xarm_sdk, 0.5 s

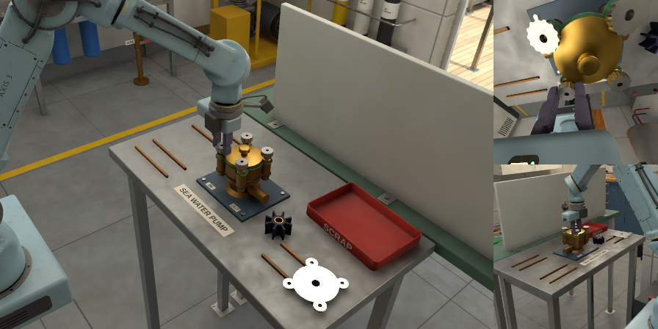R 548 -137 118, 0 0 -100, -1 -100 0, 25. Base. Camera 31 -811 717, 52 61 -60, 78 -63 4
arm.set_servo_cartesian([548.1, -136.9, 117.6, 179.9, 0.2, -0.4])
arm.set_gripper_position(289)
base.move(0.0, 0.0, 0.0)

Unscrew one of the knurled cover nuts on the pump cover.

arm.set_servo_cartesian([558.6, -130.4, 118.7, 180.1, -0.1, 62.2])
arm.set_gripper_position(177)
base.move(0.1, 0.0, 0.0)
